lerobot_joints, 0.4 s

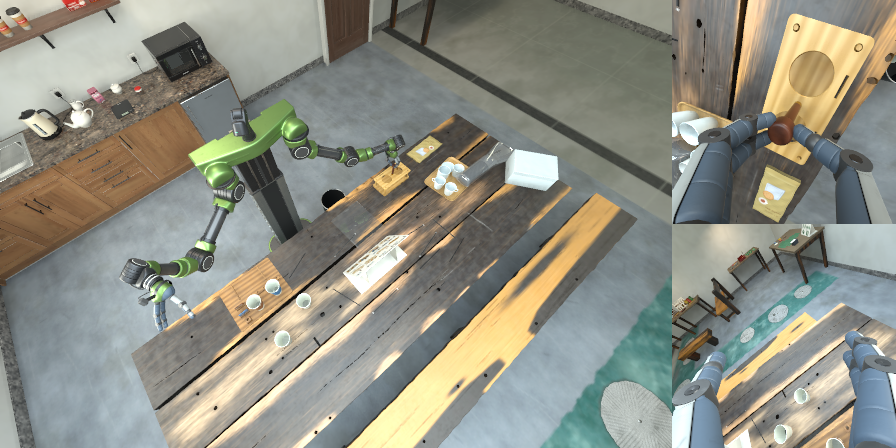R joints 58 71 87 78 -95 107, 578 -657 825, 84 -20 -51, -42 -83 -37, 126, tips 0 -75 146, 12 74 147, -12 74 147. L joints 71 46 47 -20 -106 -61, 282 823 208, 27 6 -96, -93 -23 -28, 18, tips 0 17 144, 12 -17 146, -12 -19 146. Torso joints 731. Base. Camera 1106 -255 1850, -39 25 -89, 63 77 -6
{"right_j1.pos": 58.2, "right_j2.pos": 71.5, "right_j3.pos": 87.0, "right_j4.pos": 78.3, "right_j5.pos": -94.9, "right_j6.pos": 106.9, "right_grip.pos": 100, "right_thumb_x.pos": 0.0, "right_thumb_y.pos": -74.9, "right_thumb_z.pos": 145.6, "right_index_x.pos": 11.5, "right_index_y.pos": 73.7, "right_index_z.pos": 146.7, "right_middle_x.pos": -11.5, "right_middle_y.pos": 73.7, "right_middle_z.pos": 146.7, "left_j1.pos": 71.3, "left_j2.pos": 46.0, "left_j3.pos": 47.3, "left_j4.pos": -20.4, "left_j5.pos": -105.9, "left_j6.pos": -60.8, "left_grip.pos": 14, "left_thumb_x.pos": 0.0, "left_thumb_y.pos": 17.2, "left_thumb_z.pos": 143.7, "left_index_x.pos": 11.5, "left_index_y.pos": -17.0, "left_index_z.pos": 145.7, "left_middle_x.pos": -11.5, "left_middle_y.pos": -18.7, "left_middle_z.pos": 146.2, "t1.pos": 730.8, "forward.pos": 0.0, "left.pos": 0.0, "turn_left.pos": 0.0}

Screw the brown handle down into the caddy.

{"right_j1.pos": 58.1, "right_j2.pos": 71.5, "right_j3.pos": 86.9, "right_j4.pos": 78.2, "right_j5.pos": -94.8, "right_j6.pos": 106.9, "right_grip.pos": 100, "right_thumb_x.pos": 0.0, "right_thumb_y.pos": -74.8, "right_thumb_z.pos": 145.6, "right_index_x.pos": 11.5, "right_index_y.pos": 73.6, "right_index_z.pos": 146.8, "right_middle_x.pos": -11.5, "right_middle_y.pos": 73.6, "right_middle_z.pos": 146.8, "left_j1.pos": 71.2, "left_j2.pos": 45.1, "left_j3.pos": 48.7, "left_j4.pos": -21.1, "left_j5.pos": -82.4, "left_j6.pos": -116.7, "left_grip.pos": 3, "left_thumb_x.pos": 0.0, "left_thumb_y.pos": 0.4, "left_thumb_z.pos": 136.8, "left_index_x.pos": 11.5, "left_index_y.pos": -3.9, "left_index_z.pos": 141.2, "left_middle_x.pos": -11.5, "left_middle_y.pos": -1.0, "left_middle_z.pos": 139.4, "t1.pos": 730.6, "forward.pos": 0.0, "left.pos": 0.2, "turn_left.pos": 0.0}
